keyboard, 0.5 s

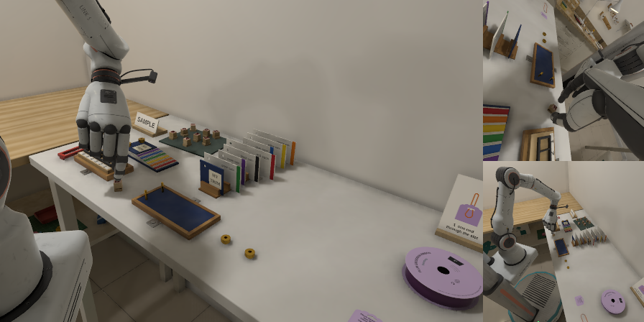R -287 389 724, -14 98 -11, 37 -5 -93, 13, tips 30 40 177, 30 92 178, 8 57 91, -14 53 84, -30 53 77. Base. Camera 444, 2 44 90, 100 -4 0

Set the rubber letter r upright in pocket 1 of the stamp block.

> d1 f4 s2 e5 x1
